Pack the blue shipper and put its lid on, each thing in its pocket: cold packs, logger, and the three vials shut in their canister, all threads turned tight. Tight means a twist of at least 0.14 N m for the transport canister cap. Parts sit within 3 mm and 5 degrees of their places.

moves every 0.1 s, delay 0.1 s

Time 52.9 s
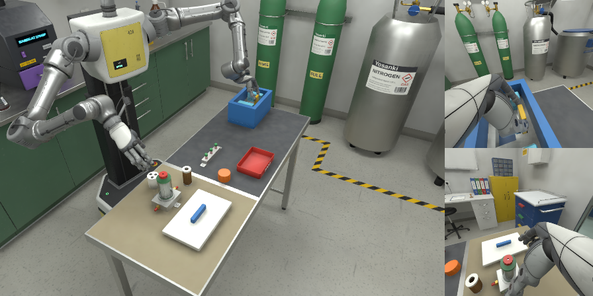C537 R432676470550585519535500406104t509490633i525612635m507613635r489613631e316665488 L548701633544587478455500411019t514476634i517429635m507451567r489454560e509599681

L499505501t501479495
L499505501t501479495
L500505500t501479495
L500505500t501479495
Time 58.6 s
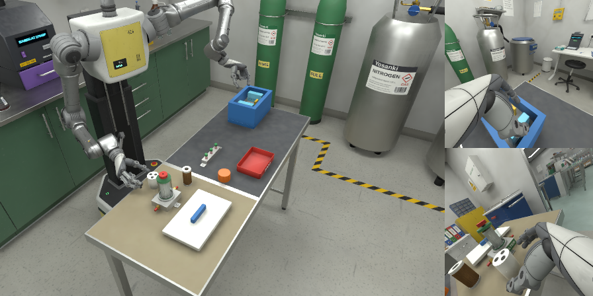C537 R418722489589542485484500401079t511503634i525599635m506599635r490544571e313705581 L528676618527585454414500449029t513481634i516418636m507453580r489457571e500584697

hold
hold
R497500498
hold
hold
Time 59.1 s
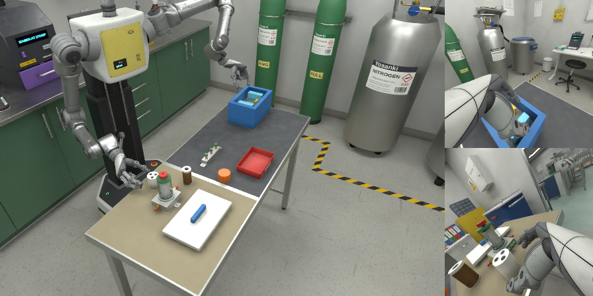C537 R418722489589542485484500401079t511503634i525599635m506599635r490544571e313705580 L528676618527585454414500449029t513481634i516418636m507453580r489457571e500584697

hold
R506502500t500501500i500498500m500498500
R513504499t501504500i500495500m500495500
R516506498
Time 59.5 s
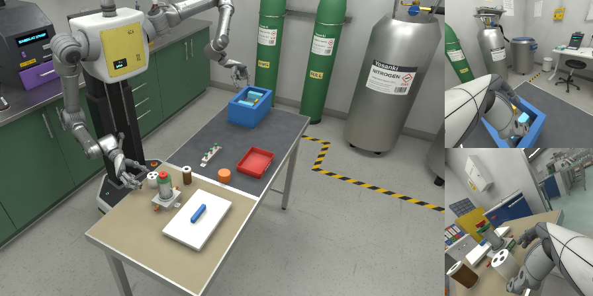C537 R420723489589542485484500401078t511504634i525597635m506598635r490544571e315706580 L528676618527585454414500449029t513481634i516418636m507453580r489457571e500584697

R514506497t501504500i500495500m500495500
R512505498t501504500i500495500m500495500
R509505498t501504500i500495500m500495500
R506503499t501504500i500495500m500495500
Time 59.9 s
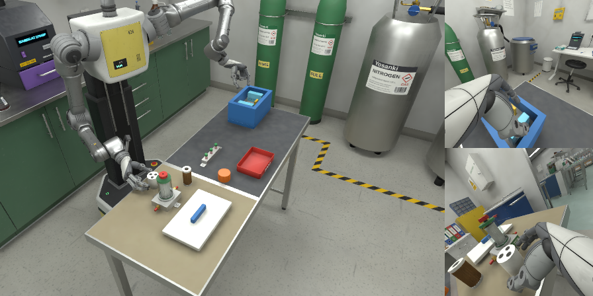C537 R426725488589542485484500401066t512509634i525591635m506591635r490544571e322707580 L528676618527585454414500449029t513481634i516418636m507453580r489457571e500584697

R503502499t501504500i500495500m500495500
Rt501504500i500495500m500495500
Rt501504500i500495500m500495500
R499499500t501504500i500495500m500495500
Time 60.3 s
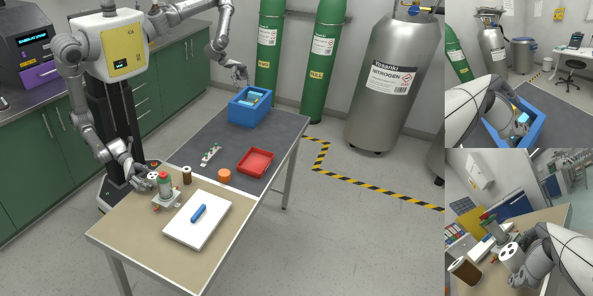C537 R428726487589542485484500401054t513514634i525584635m506585635r490544571e323707580 L528676618527585454414500449029t513481634i516418636m507453580r489457571e500584697

Rt501504500i500495500m500495500
Rt501504500i500495500m500495500
Rt501504500i500495500m501495500
R499498500t500499500i500499500m501495500
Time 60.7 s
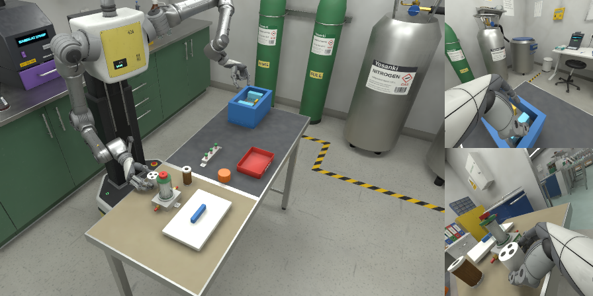C537 R428726487589542485484500401045t513518634i525579636m506579636r490544571e323707580 L528676618527585454414500449029t513481634i516418636m507453580r489457571e500584697

R500488501500498500500t501513498i499494499m500495498r500500499
R502477504500496500500t502528494i499488497m499489496r500500497e500500498
R508473515500493500500t504539489i498483495m499485494e497500497
R516474529500489500500t504537489i498482495m499484494r500500497e494500496
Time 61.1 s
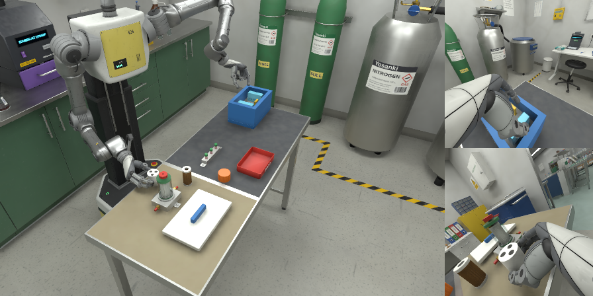C537 R429720489590543489487500401042t513519634i525577635m507578635r490544569e323707579 L528676618527585454414500449029t513481634i516418636m507453580r489457571e500584697

R524479542500486500500t504538489i498480495m499482494r500500497
R530484550501485499500t504537489r500500497
R532490554501485499500t504537489r500500497
R532495555500485499500t504538488i498481495r500501497
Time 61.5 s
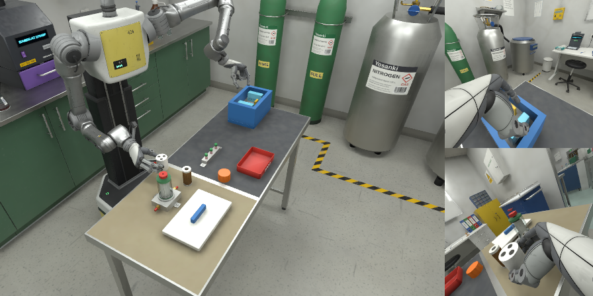C537 R439712507590542506506500400041t513520634i525577635m506577635r490544565e322707580 L528676618527585454414500449029t513481634i516418636m507453580r489457571e500584697

R532500555500485500500t504538488r499501497
R532504555500485500500t504538488r499501497
R531509553501484500500t504538488
R528514548501484500500t503538488r500501498
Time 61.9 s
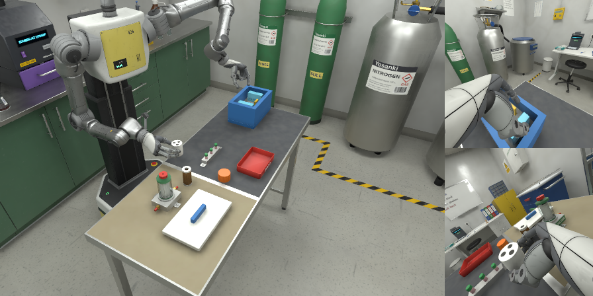C537 R453713531587543523526500403041t514520634i526577636m506577635r489545561e324707579 L528676618527585454414500449029t513481634i516418636m507453580r489457571e500584697

R520520535500486500500t503538488
R512523521500489499500t503538488
R505524509t503538488r500501500
R501522503t503538488
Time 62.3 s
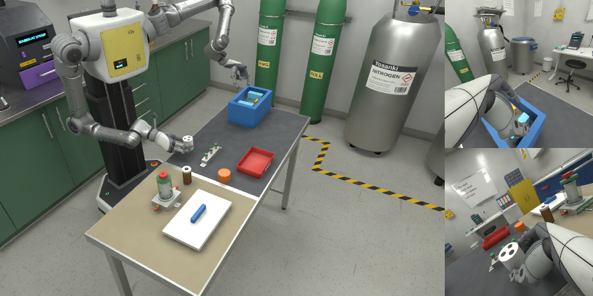C537 R460721545582542538542500409041t514520634i526577636m506577635r489546560e324708568 L528676618527585454414500449029t513481634i516418636m507453580r489457571e500584697

R499515501500499500500t503538488
Rt503538488
Rt503538488
Rt503538488
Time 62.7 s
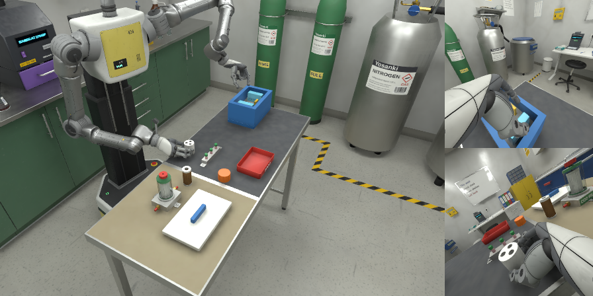C537 R461726545582542539543500410041t514520634i526577636m506577635r489547560e323708566 L528676619527585454414500449029t513481634i516418636m507453580r489457571e500584697

Rt503538488 L498499497501499500500t500498500i500503500
Rt503538488 L493498487502494501500t500499500i500501500
Rt503538488 L486498473504487503500t500494499i501507499
Rt503538488 L479498458507480506500t500499500i500503500
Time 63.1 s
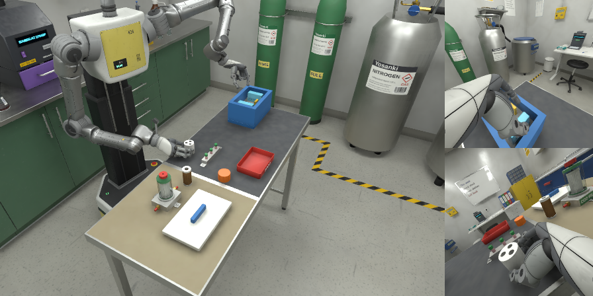C537 R461726545582542539543500410041t514520634i526577636m506577635r489547560e323708566 L527676616529586457417500444027t514480634i516420636m507453580r489457571e505585687

Rt503538488 L475499449509474508500t500499500i500502500e524509404
Rt503538488e502500504 L472499446510471509500t501492499i501508499m500500499r500500499e515512402
Rt503538488 L472499447509471510500t500498500i500499500m499499501r500500501e505514410
R498499501500500500500t503538488 L473500450507471512500i500498500r500500501e495506419
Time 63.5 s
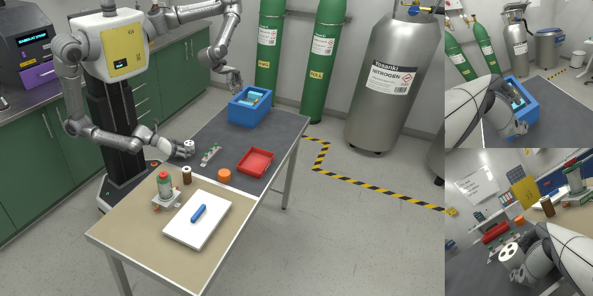C537 R461726545582542539543500410041t514520634i526577636m506577635r489547560e323708567 L517676596530593479443500418017t515474634i517427635m507453579r489457571e512590649

Rt503538488 L475500452505470512500e488499426
Rt503538488 L476501453504470513500e485501435
Rt503538488 L477502454503470513500e485508446
Rt503538488 L479503457501471513500e488518458
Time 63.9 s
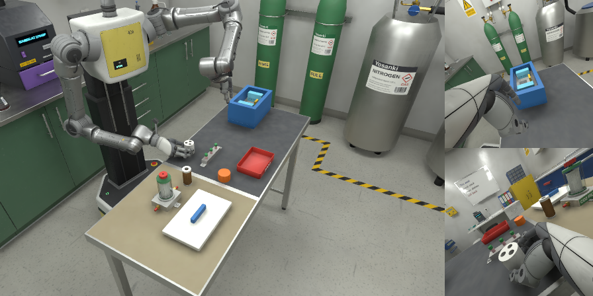C537 R460726545582542539543500410041t514520634i526577636m506577635r489547560e323708568 L507677577518598497483501401022t514476634i517423635m506452581r489457572e507591622

Rt503538488 L480505459499471513500
Rt503538488 L481507461497470513500
Rt502538488 L481509462496470513500
Rt502538488 L481510464495470513500
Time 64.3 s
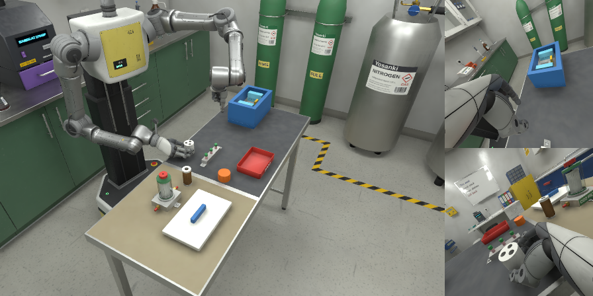C537 R460726545582542539543500410041t514520634i526577636m506577635r489547560e323708568 L499680560500600501526501403022t514476634i517423635m506452581r489457572e503602610

Rt502538488 L482512466493471512500
Rt502538488 L483515468491471511500
Rt502538488 L483517470490470511500
Rt502538488 L483520472490469510500
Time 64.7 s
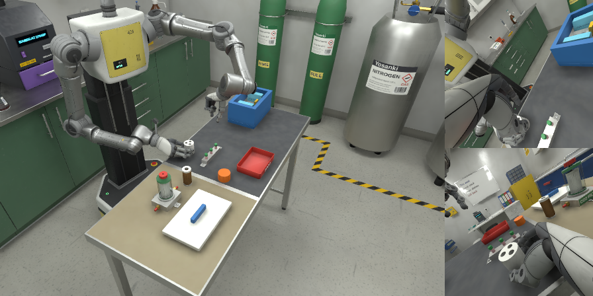C537 R460726545582542539543500410041t514520634i526577636m506577635r489547560e323708568 L491685545486598489563500422022t514476634i517423635m506452581r489457572e503615609

Rt502538488 L484523474489470509500
Rt502538488 L485528477488470507500
Rt502538488 L487533481487470506500
Rt502538488 L490539487487472505500
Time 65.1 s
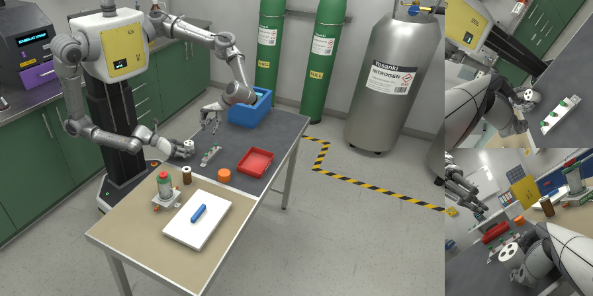C537 R460726545582542539543500410041t514520634i526577636m506577635r489547560e323708567 L485696534484594469589500455022t514476634i517423635m506452581r489457572e504628617

Rt502538488 L493542492488475504500
Rt502538488 L495536497491484502500
Rt502538488 L497526500495493501500
Rt502538488 L499513500
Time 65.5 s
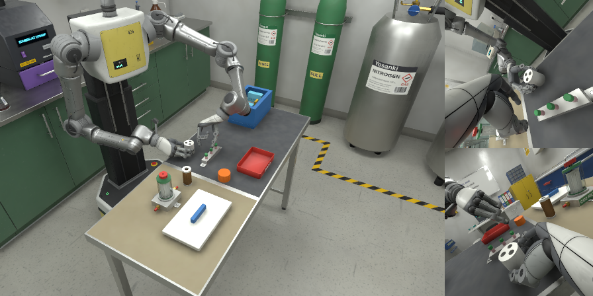C537 R460726545582542539543500410041t514520634i526577636m506577635r489547560e323708567 L483711530491588453598500482022t514476634i517423635m506452581r489457572e504641625

Rt502538488 L499505500499499500500
Rt502538488
Rt502538488 L499499501
Rt502538488 L499499501t500499500i499501500
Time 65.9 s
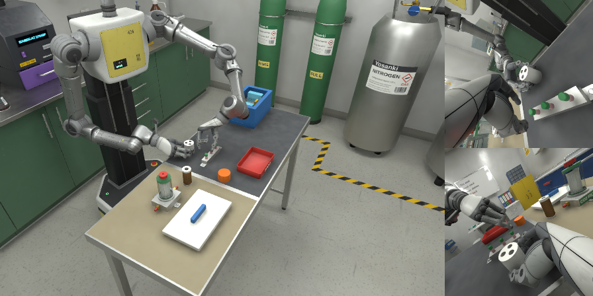C537 R460726545582542539543500410041t514520634i526577636m506577635r489547560e323708567 L483714530492587452599500484022t514476634i517423635m506452581r489457572e504642626

Rt502538488 L499505501500499500500t501496500i500504500
Rt502538488 L499511501500498500500
Rt502538488 L499514501t501496500i500505500
Rt502538488 L499514501t501497500i500505500
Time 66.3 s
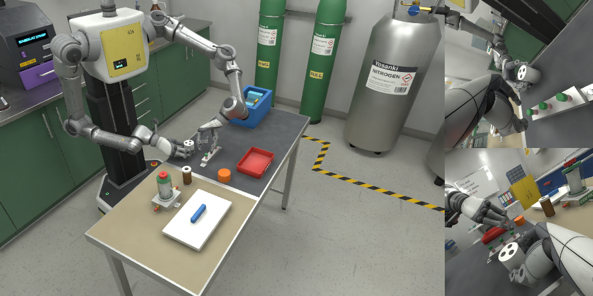C537 R460726545582542539543500410041t514520634i526577636m506577635r489547560e323708567 L483717530492587452599500485017t515472634i517426635m506453580r489457572e503644626

Rt502538488 L499512501t501497500i500505500
Rt501538488 L499508501t501497500i500505500
Rt501538488m500483494 Lt501497500i500505500
Rt501538488 L499501500t500497500i500505500
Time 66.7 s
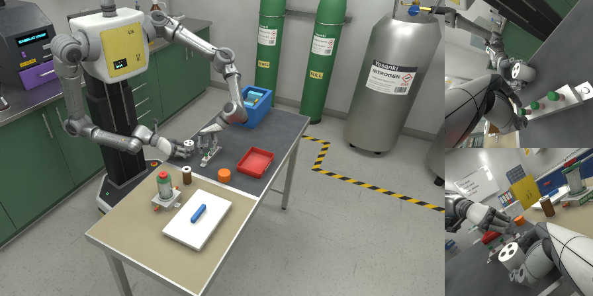C537 R460726545582542539543500410041t514520634i526577636m506577635r489547560e323708567 L483721530492587452599500485010t515469634i517432636m506453581r489457572e502647625

Rt501538488 Lt500497500i500505500
Rt501538488 Lt500497500i500505500
Rt501538488 Lt501497500i501506500
Rt501538488 L499496501t500501500i500502499
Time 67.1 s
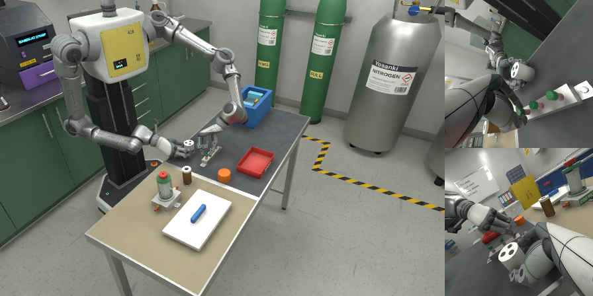C537 R460726545582542539543500410041t514520634i526577636m507577635r489547560e323708567 L483722530493587452599500485005t516466634i517437636m506453581r489457572e502647625

Rt501538488 L499484501t500495499i501506498m500500499r500500499
Rt501538488 L499470501t501489497i502511496m501500496r500500497
Rt501538488 L495458504500503499500t501484495i502513495
Rt501538488 L487453509500507500500t501486495m500500497r500500497
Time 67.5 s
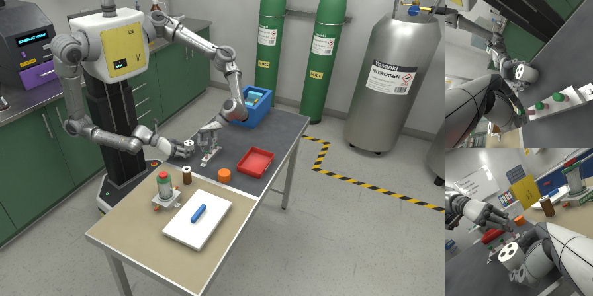C537 R460726545582542539543500410041t514520634i526577636m507577635r489547560e323708567 L483713530493587452599500485003t516465634i518439635m507452578r489457570e505640627

Rt501538488 L475455518500510500500t501486496i502514495m500500497r500500497
Rt501538488 L464464526500513500500t501486496m500500497r500500497
Rt501538488 L457478531500515500500t501486496m500500497r500500497
Rt501538488 L457491530500515500500t501486496m500500497r500500497
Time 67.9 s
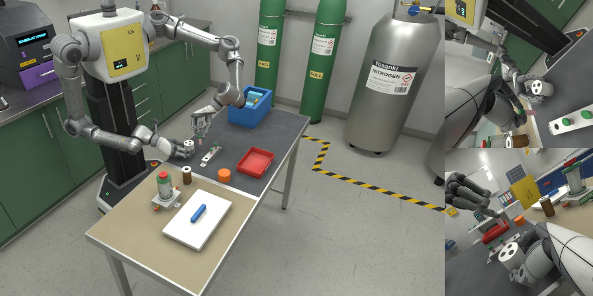C537 R460726545582542539543500410041t514520634i526577636m507577635r489547560e323708567 L471697538487587453596499470002t516464634i517439635m507452574r489457566e509631633

Rt501538488 L465505524501513501500t501486496m500500497r500499497
Rt501538488 L478514515501510501500t501486496m500500497r500499497
Rt501538488 L489520507501506501500t501486496m500500497
Rt501538488 L496521503t501486496m500500497r500499498
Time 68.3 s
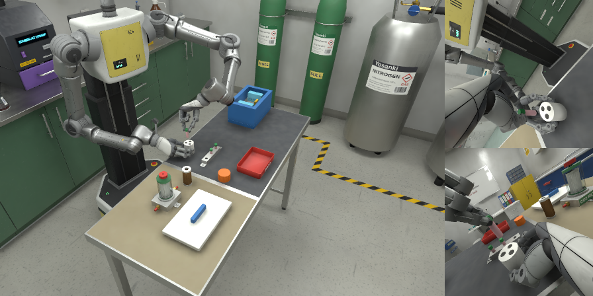C537 R460726545582542539543500410041t514520634i526577636m507577635r489547560e323708567 L459700546479587456589499455002t516464634i517439636m507452571r489456562e509633633

Rt501538488 L498514501t501486496m500499497
Rt501538488 Lt501486496r500498499
Rt501538488 Lt501486496
Rt501538488 Lt501486496
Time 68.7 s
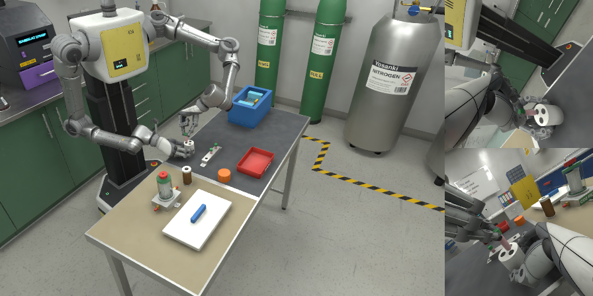C537 R460726545582542539543500410041t514520634i526577636m507577635r489547560e323708567 L459705547478587456589499454003t516464634i517439636m507451568r489454561e508636633

Rt501538488 L499499501t501486496
Rt501538488 L499500501500501501500t501486496
Rt501538488 L498501501500501503500t501486496
Rt501538488 L498502501t501486496
Rt501538488 L499504501t501486496
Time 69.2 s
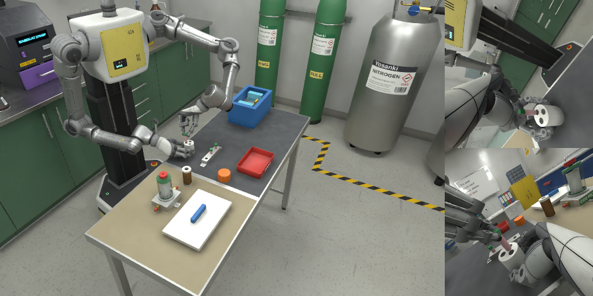C537 R460726545582542539543500410041t514520634i526577636m507577635r489547560e323708567 L458705547476587457589502454003t516464634i517439636m507451568r489453561e508637633

Rt501538488 L499504501t501486496
Rt501538488 L499505501t501486496
Rt501538488 L499505500t501486496
Rt501538488 L499505500t501486496
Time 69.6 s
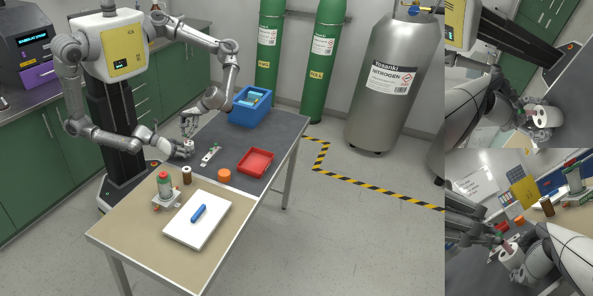C537 R460726545582542539543500410041t514520634i526577636m507577635r489547560e323708567 L458707547476587457589502454003t516464634i517439636m507451568r489453561e507639633

Rt501538488 L499504500t501486496
Rt501538488 L499504501t501486496
Rt501538488 L499505501t501486496
Rt501538488 L499505500t501486496
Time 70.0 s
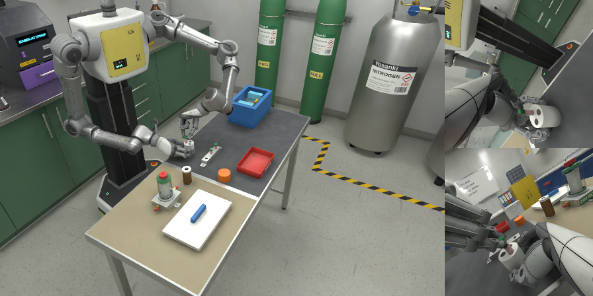C537 R460726545582542539543500410041t514520634i526577636m507577635r489547560e323708567 L458709547476587457589502454003t516464634i517439636m507451568r489453561e507640633

Rt501538488 L499505500t501486496
Rt501538488 L499504501t501486496
Rt501538488 L499504501t501486496
Rt501538488 L499505501t501486496
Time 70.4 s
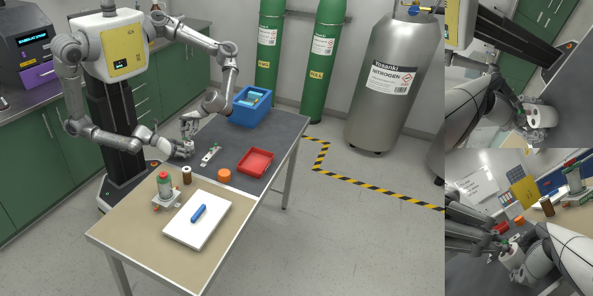C537 R460726545582542539543500410041t514520634i526577636m507577635r489547560e323708567 L458712547476587457589502454003t516464634i517439636m507451568r489453561e506641632

Rt501538488 L499505500t501486496
Rt501538488 L499504500t501486496
Rt501538488 L499502501t501486496
Rt501538488 L499501501t501486496
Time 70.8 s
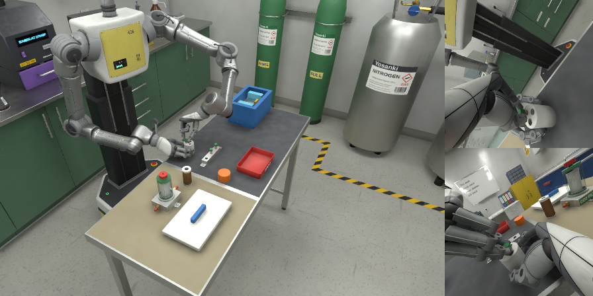C537 R460726545582542539543500410041t514520634i526577636m507577635r489547560e323708567 L458714547476587457589502454003t516464634i517439636m507451568r489453561e506642632

Rt501538488 Lt501486496
Rt501538488 Lt501486496
Rt501538488 Lt501490497i502511497
Rt501538488 L499499500t500496499i500504499
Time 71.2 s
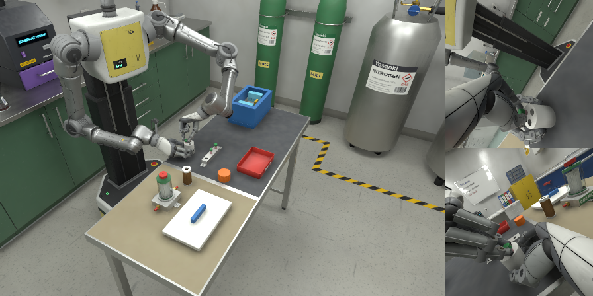C537 R460726545582542539543500410041t514520634i526577636m507577635r489547560e323708567 L458714547476587457589502454003t516464634i517439636m507451568r489453561e506642632

Rt501538488 Lt500501500i500500499
Rt501538488 Li500500499
Rt501538488 L499499501t500501500i500499500
Rt501538488 Li500499500
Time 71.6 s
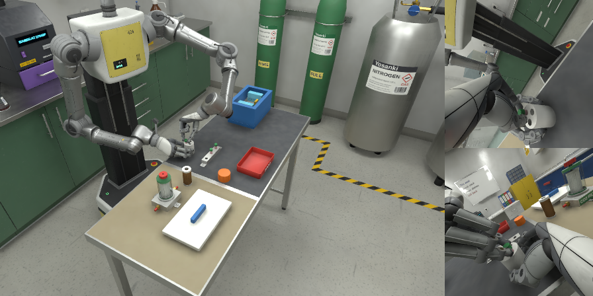C537 R460726545582542539543500410041t514520634i526577636m507577635r489547560e323708567 L458714547476587457589502454006t516466634i517437636m507451567r489453561e506642632

Rt501538488 Lt500503500i500497500
Rt501538488 Lt499507500i499492500m500502503r500501503
Rt501538488 Li499491500m500500505r500502506
Rt501538488 Lt499503500i499494500m500501505r500503507
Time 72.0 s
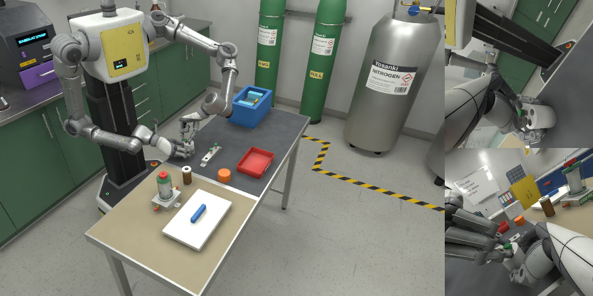C537 R460726545582542539543500410041t514520634i526577636m507577635r489547560e323708567 L458714547476587457589502454014t515472634i517430636m507452570r489455564e506642632

Rt501538488 L499498500t501498500i500499500m500503506r500502507
Rt501538488 L499490500t500501500i500498500m500502505
Rt501538488 L500480500t499505500i500495500m500501504r500500503
Rt501538488 L506476499500497500500t499505500
